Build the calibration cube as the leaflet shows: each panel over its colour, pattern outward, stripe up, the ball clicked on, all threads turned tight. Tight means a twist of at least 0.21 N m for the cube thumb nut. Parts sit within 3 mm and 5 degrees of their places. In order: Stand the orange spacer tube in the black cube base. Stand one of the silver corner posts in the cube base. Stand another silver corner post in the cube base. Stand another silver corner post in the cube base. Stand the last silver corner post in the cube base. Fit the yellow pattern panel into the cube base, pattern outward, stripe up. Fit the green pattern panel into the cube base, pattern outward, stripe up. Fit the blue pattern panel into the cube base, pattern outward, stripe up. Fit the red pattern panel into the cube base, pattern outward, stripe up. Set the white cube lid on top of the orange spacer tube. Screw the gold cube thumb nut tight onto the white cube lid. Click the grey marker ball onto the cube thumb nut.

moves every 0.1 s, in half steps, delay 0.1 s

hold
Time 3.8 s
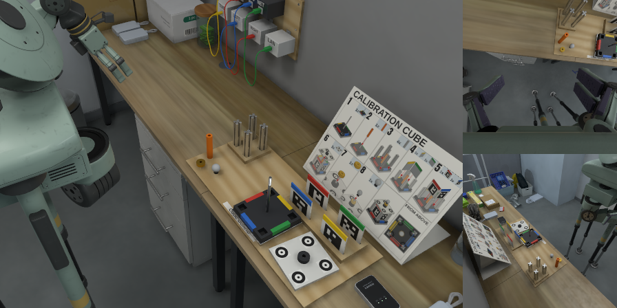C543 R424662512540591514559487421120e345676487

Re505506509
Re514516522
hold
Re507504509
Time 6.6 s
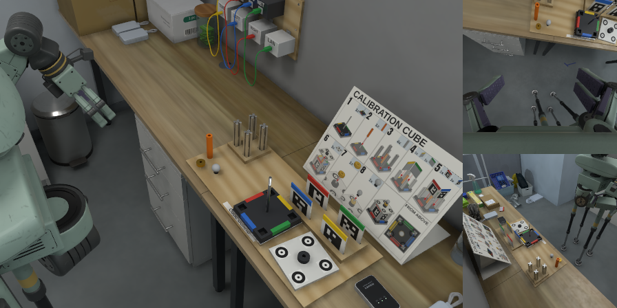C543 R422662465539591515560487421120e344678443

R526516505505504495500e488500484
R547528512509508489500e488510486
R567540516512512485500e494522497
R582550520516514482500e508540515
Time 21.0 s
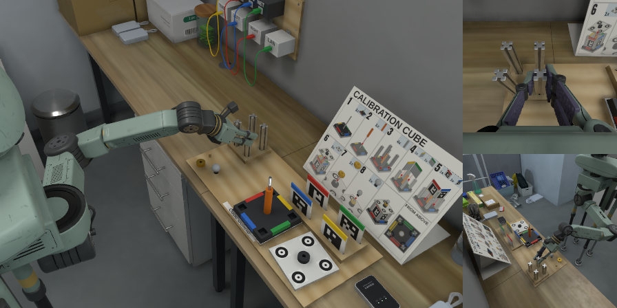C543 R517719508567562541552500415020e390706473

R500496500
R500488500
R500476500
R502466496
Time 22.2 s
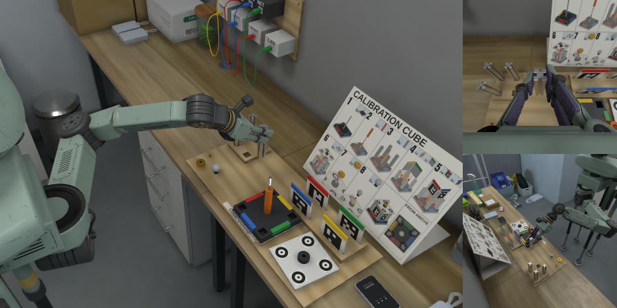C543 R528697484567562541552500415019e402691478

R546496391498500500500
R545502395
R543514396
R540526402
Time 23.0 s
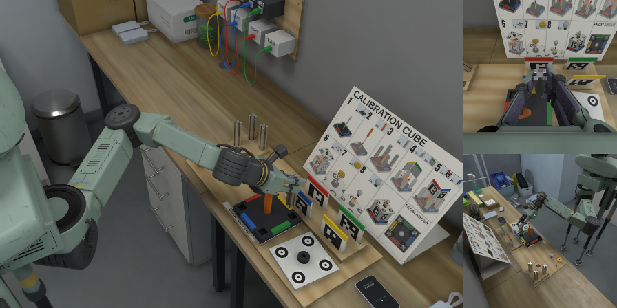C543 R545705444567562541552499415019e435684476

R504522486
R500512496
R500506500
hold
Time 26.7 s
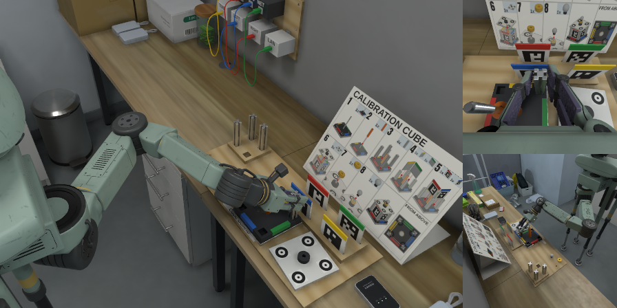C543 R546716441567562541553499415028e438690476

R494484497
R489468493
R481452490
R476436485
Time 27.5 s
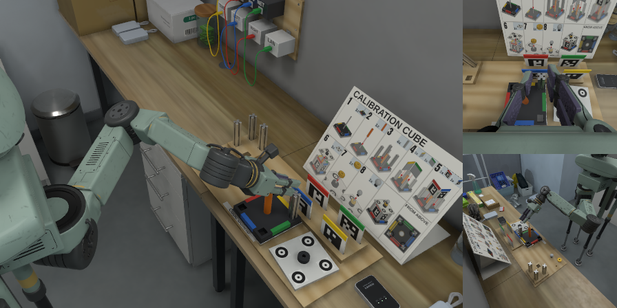C543 R538696438567562541553499415028e436680476

R460470566
R457490589
R457504602
R457514607500498500500
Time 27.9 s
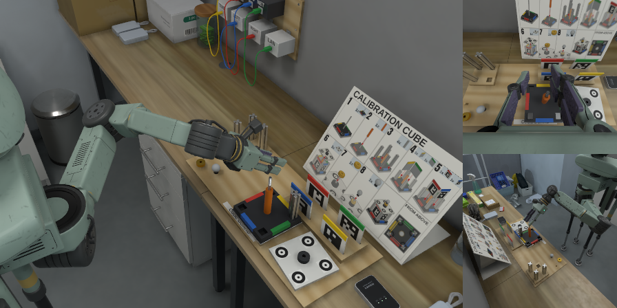C543 R528690454567562541553499415040e421681478

R456520611
R454524611
R457526607502500502500
R457528607
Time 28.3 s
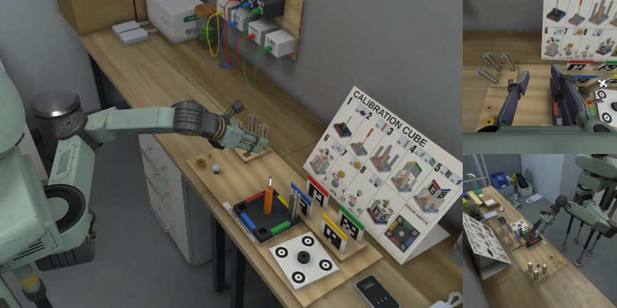C543 R518695477566562541553499415040e401692477

R457532607
R455536607500498500500
R458538600
R463538586
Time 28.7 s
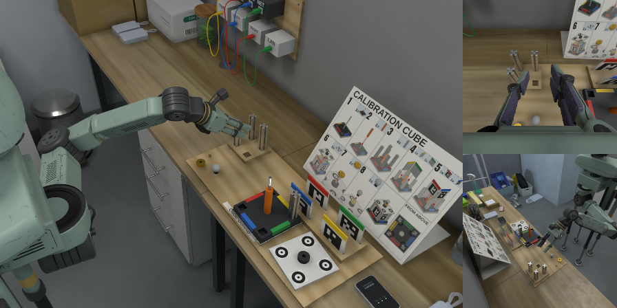C543 R508702501566563542554500416040e388701473

R471534573e477514489
R480524552e485508492
R486514533
hold
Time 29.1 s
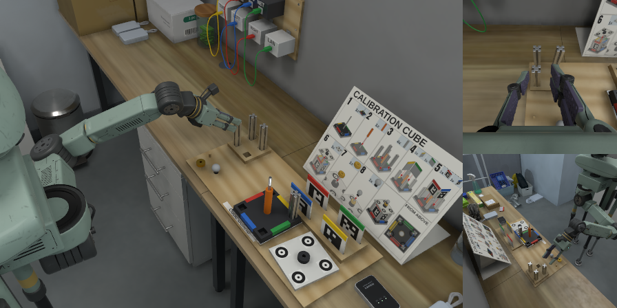C543 R503708515566563542554500416040e382706471

R498504504
R500500500500500502500
hold
hold
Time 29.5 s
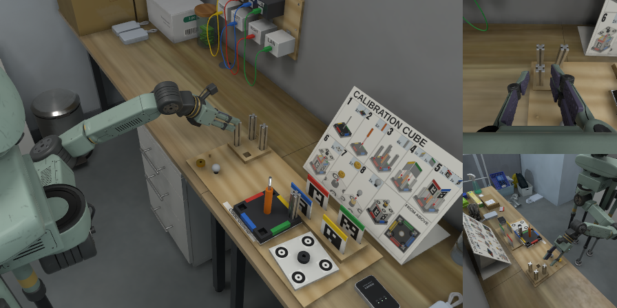C543 R502709516565563542554500416040e381706470

R506506503
R511514507
R519526512
R526534515
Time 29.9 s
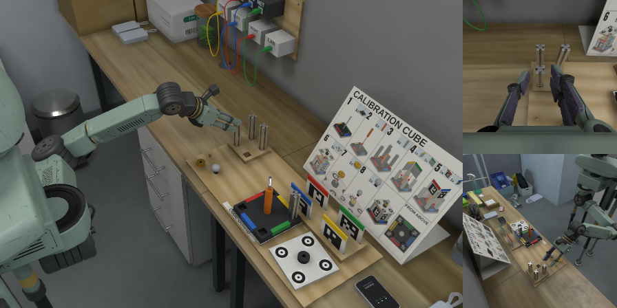C543 R504711517565564542554500416040e382707471

R527534513500502500500
R523530513
R513518508
R508510503500500500469
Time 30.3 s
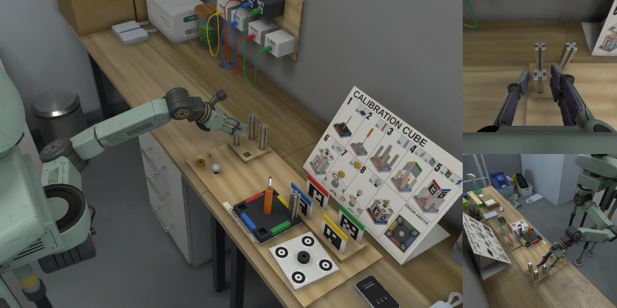C543 R509718520565564541553500415040e387710472

hold
R502502502
hold
hold
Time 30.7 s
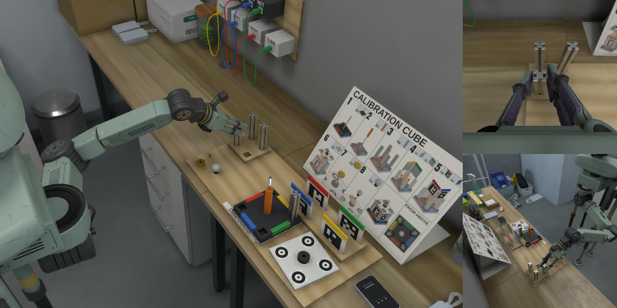C543 R510719521565564541553500415023e388710472

hold
hold
hold
R500496500
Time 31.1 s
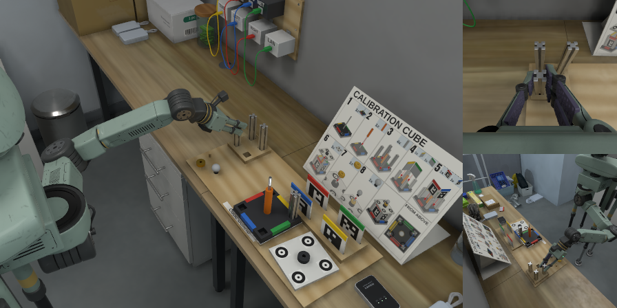C543 R510719521565564541553500415019e388710472

R500490500
R500478500
R500470496
R506464485
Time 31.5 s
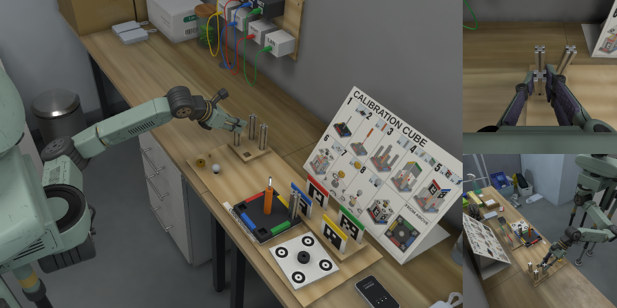C543 R510716520565564541553500415019e388709472

R512462469
R521470446
R529480427
R537490410
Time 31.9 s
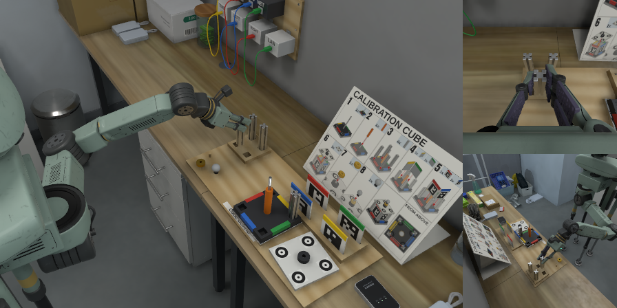C543 R513709512565564541553500415019e390705474

R541500398
R541504392
R541504394
R543504393498502500500
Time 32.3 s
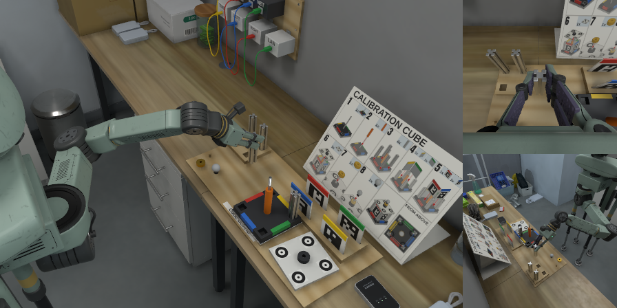C543 R522709490565564541553500415019e397703476

R541504396
R535502410
R529502427
R521502446498500500500
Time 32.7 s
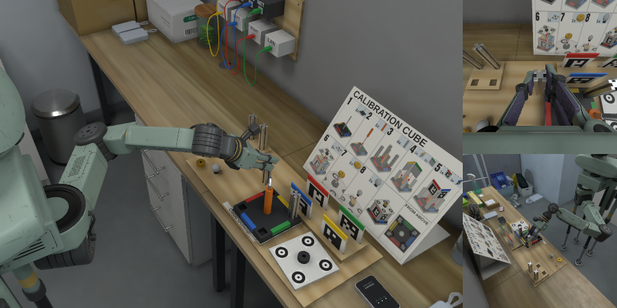C543 R531709469566564540553500415019e411701478

R514502467
R506500485
hold
hold
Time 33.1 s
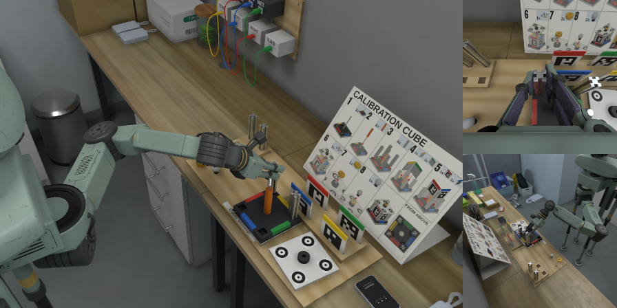C543 R533710462566564540553499415019e417700478

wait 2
R500500500
hold
R500502500
R500504500
R500506500
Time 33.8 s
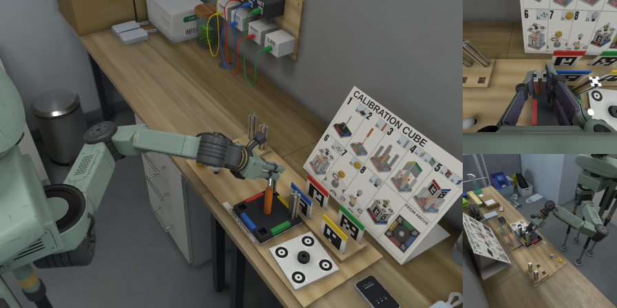C543 R533710462566564540553499415019e417700478

R500508500
R500510500
R500510500
R500510500
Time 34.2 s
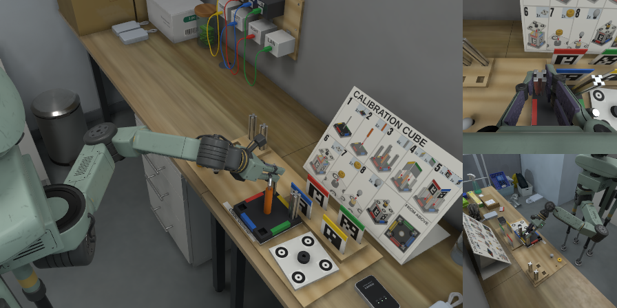C543 R533712463566564540553499415019e417701478

R500512500
R500510500
R500510500
R500510500
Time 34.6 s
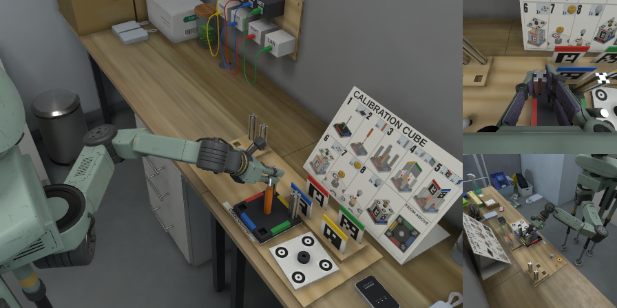C543 R533714463566564540553499415019e417702478

R500508500
R500506500
R500506498
hold
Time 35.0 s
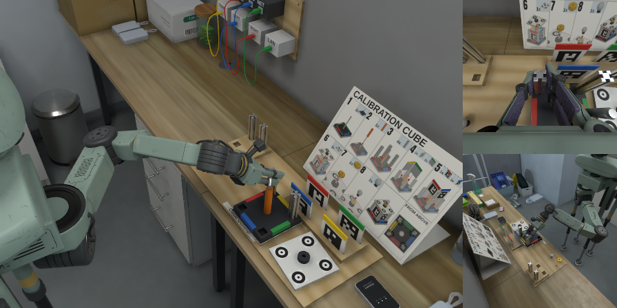C543 R533716463566564540553499415019e416703478

hold
R500502500500500500510
R500502500500500500508
hold
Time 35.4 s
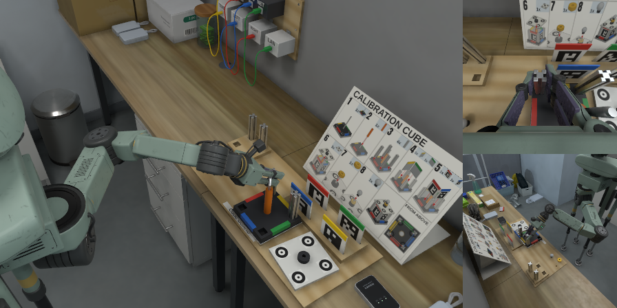C543 R533716463566563541553500415021e416703477

hold
hold
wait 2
R498492498
R494484497
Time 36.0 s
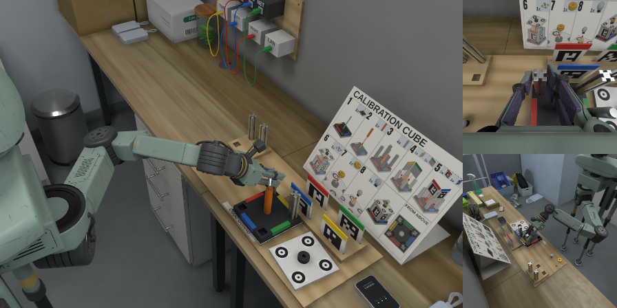C543 R533716463566563540553499415028e416704477

R489470493
R483454490
R477438487e498460504
R475434493500500500512e494458503
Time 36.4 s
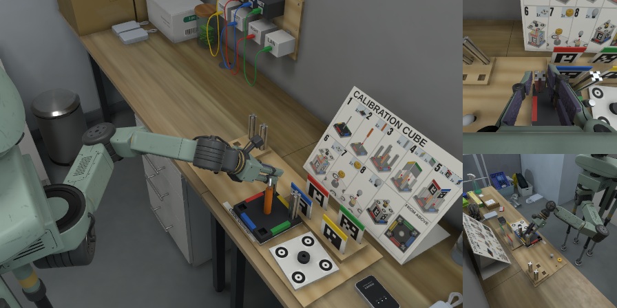C543 R531710461566563540553499415028e416700478

R476444511498500502500e486470502
R479462536e476482499
R486488565498500504500
R491510588497500506500
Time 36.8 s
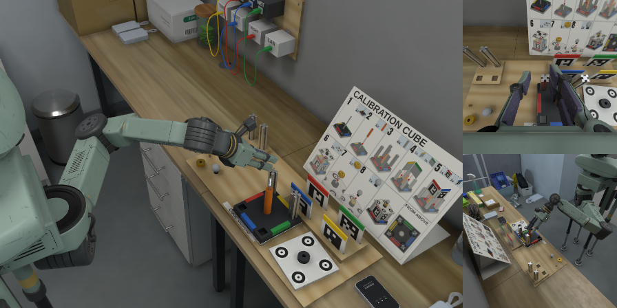C543 R526698463565564540553499415038e412693478

R495524602497500506500
R494530610497502506500
R494530612498502504500
R496530612498500504500
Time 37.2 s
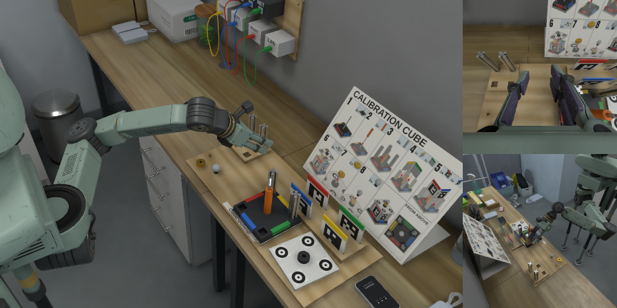C543 R524702485563568538552499415040e405697478

R498528600499500506500
R496524582500500504500
R497516556500500502500
R497510538
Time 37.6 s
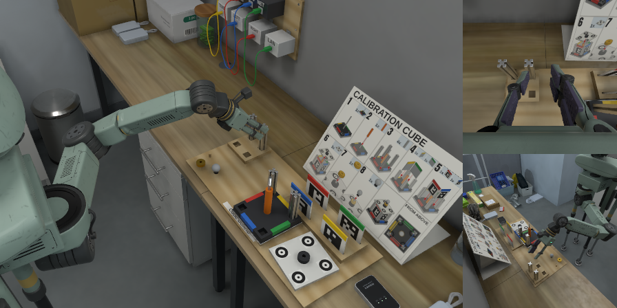C543 R523708506561571536551499414040e403700477

R500504516
hold
hold
R506506503
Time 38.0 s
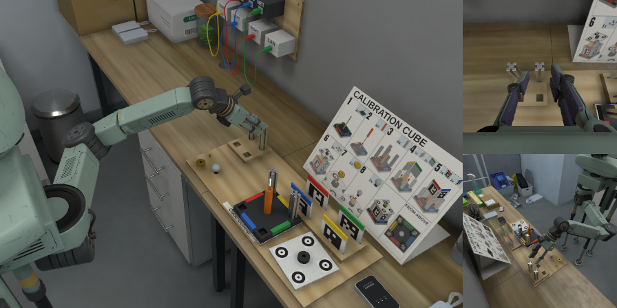C543 R523709511560571536552500414040e403700477

R511514507
R519526510
R527534513
R526534515
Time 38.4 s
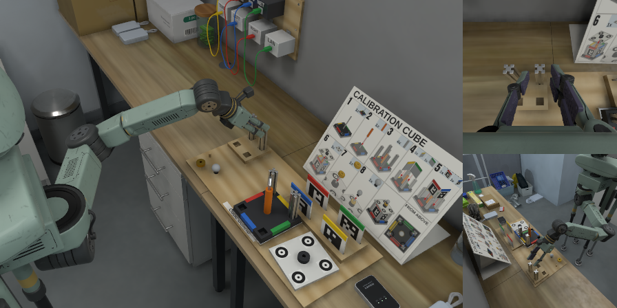C543 R526713513560571536552500414040e405702477

R522528515
R515518508
R506510503500498500469
R502504502
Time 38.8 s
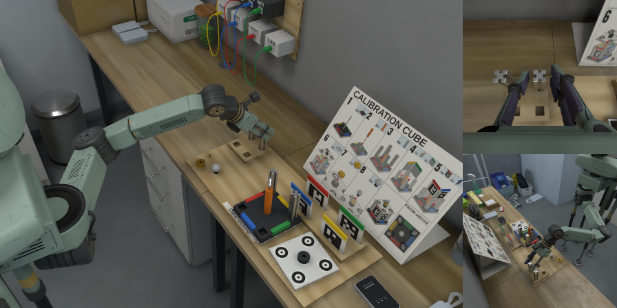C543 R530719516560571536552500414040e409704477

R502502500500500500500
hold
R500500500
hold
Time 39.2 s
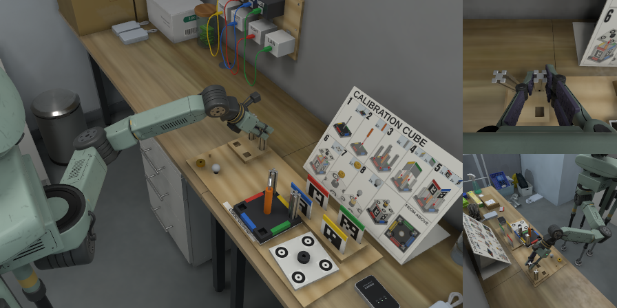C543 R530719516560571536552500415020e409704477

hold
hold
R500494500
R500488500
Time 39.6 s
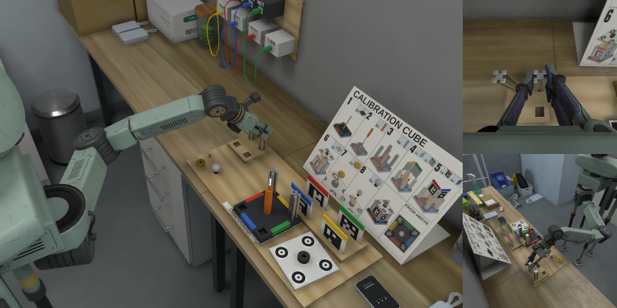C543 R530719516560571536552500415019e409704477

R500474500
R500460498
R499444492
R498428482
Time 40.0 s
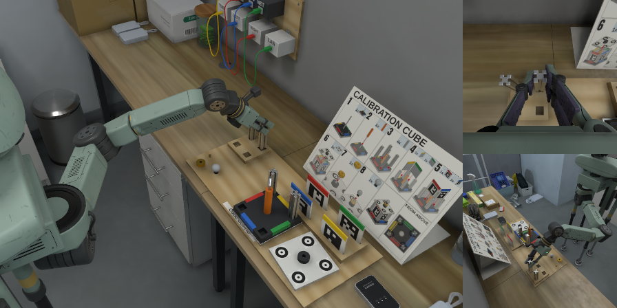C543 R530712515560571536552500415019e410701478

R497420461
R497418441
R496422421
R493430406
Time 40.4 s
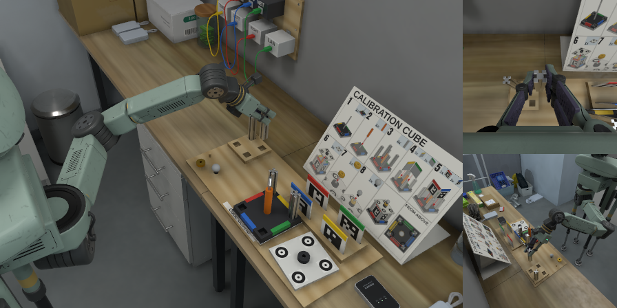C543 R530695505560571537552500415019e411692478

R492440398
R493446390
R494454386
R492460384
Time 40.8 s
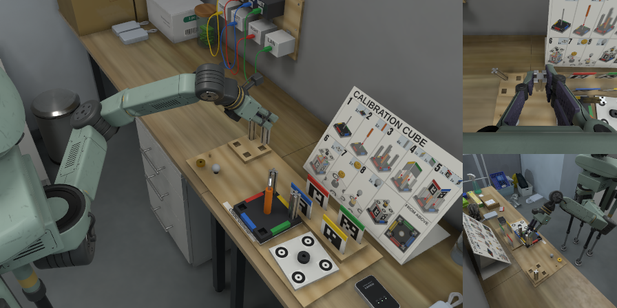C543 R528682483560571537552500415019e413682478

R491462380
R493466380498500500500
R492476382e548460488
R493486380
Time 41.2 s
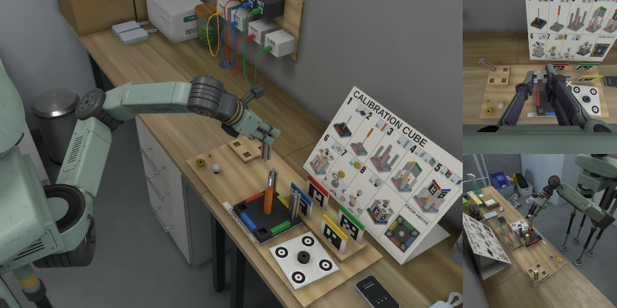C543 R527675457560571537552499415019e419672477

R492502384
R492520398
R496542421
R498562447
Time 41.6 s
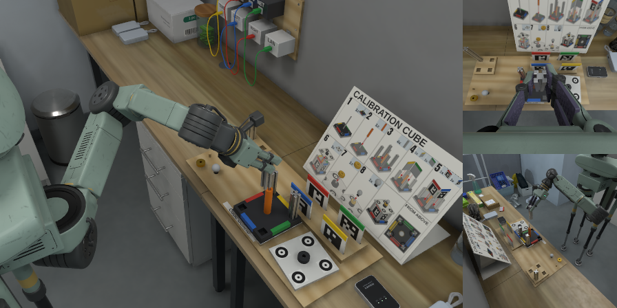C543 R525676433560571537552500415019e430664474

R500582470
R499590490
R498592498
R498586500
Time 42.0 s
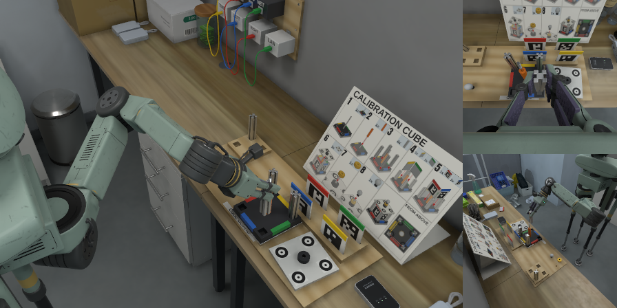C543 R525694428560571536552499415019e433669474

R498568500
R498550498
R500532500
R500518500
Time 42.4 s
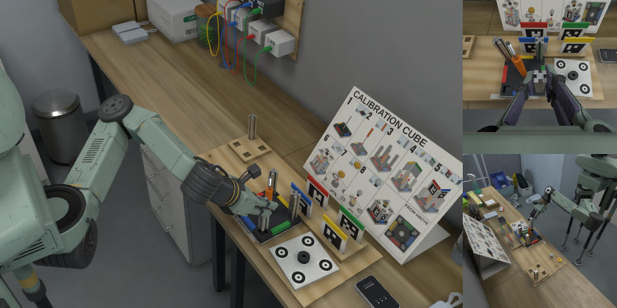C543 R525708428560571536552499415019e433676476

R500506500
hold
R500500500
R500500500500498500500
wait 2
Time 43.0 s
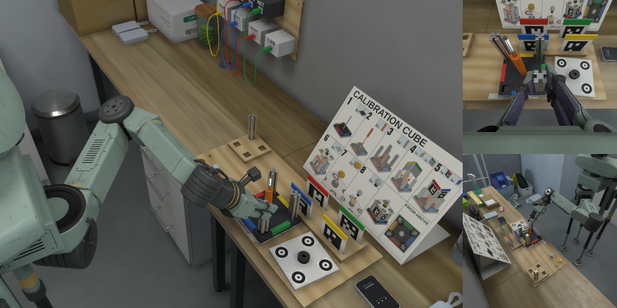C543 R525710428560571536553499415019e433677476

hold
R500500500
R500502500
R500504500
R500506500
R500508500
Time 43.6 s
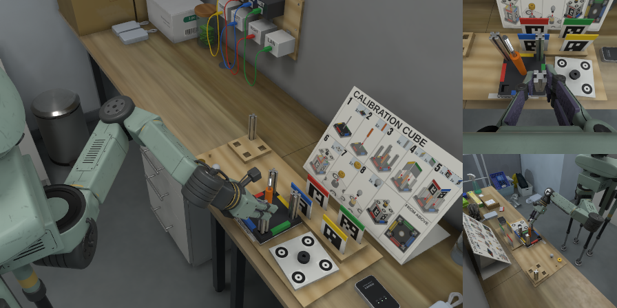C543 R525710428560571537553499415019e433677476

R500510500
R500510500
R500508500
R500508500
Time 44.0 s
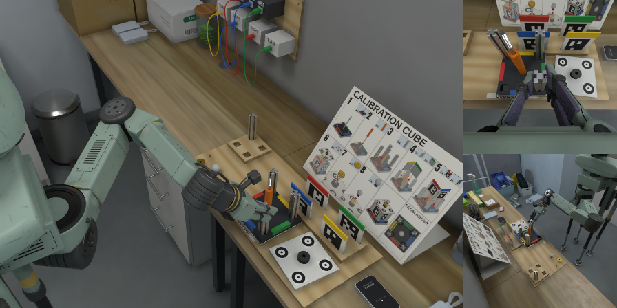C543 R525712428560571537553499415019e433678476

R500510500
R500512500
R500510500
R500508500
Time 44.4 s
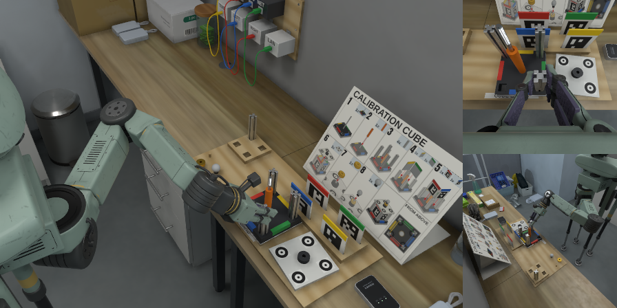C543 R525715428560571537553499415019e433679476

R500506500
R498506500
hold
R500502500
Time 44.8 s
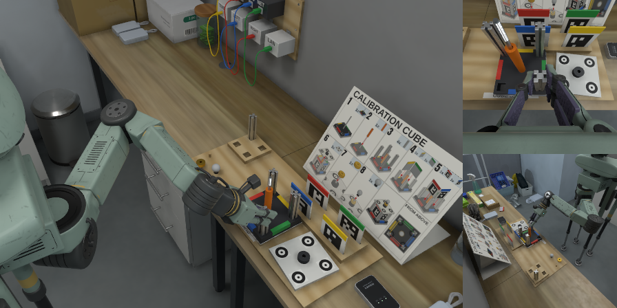C543 R525716428560571537553499415019e433680476

hold
hold
R500502500500500500510
R500502500500500500508
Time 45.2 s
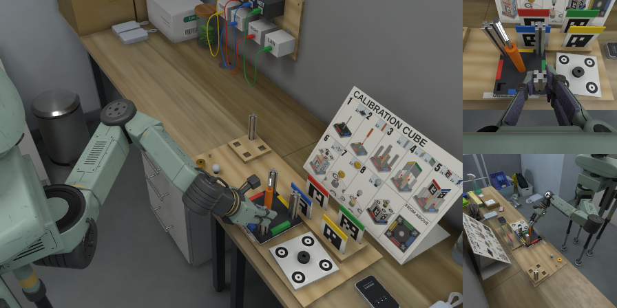C543 R525716428560571537553499415019e433680476

hold
R500498500
hold
hold
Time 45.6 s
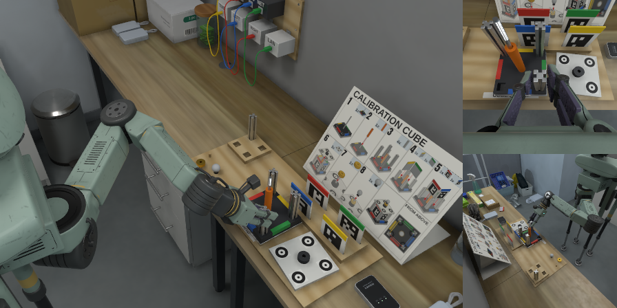C543 R525716428560571537553499415028e433680476

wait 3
R498494500
R494484497
R487466492
R481450490
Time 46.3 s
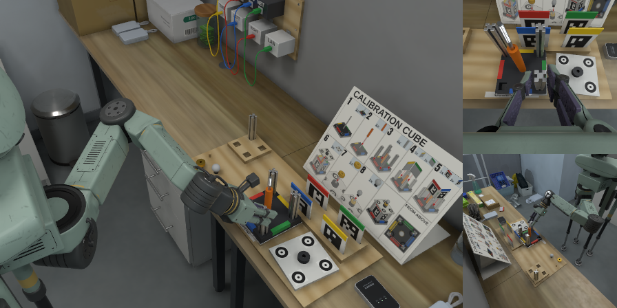C543 R524714428560571537553499415028e433679476

R475436489
R474430497500500500512
R477442519
R484462546
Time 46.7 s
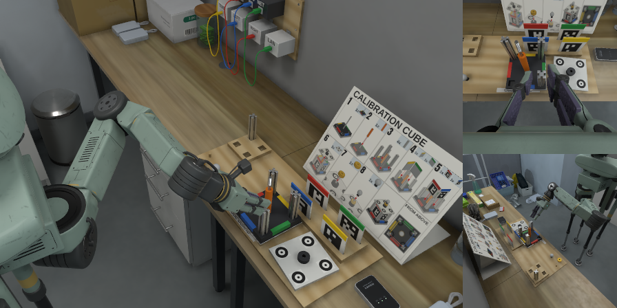C543 R519700426560571536553499415029e430673476

R490486579
R495504604
R498512619
R499516621
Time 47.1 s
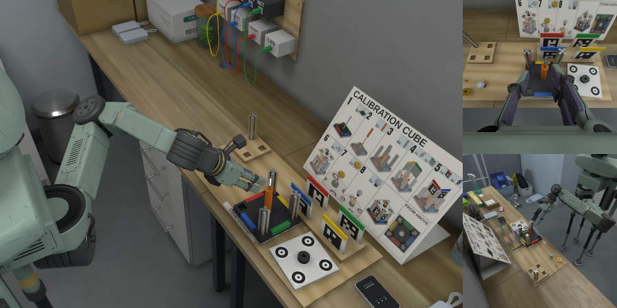C543 R517698445560571536553499415040e416678478

R499518621
R499518623500500502500
R497518623
R497518621502498500500
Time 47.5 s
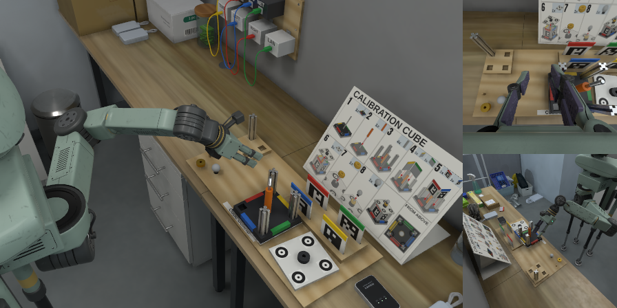C543 R516701471559572536553499415040e401688477

R499518625
R499518621
R499518623
R499516619
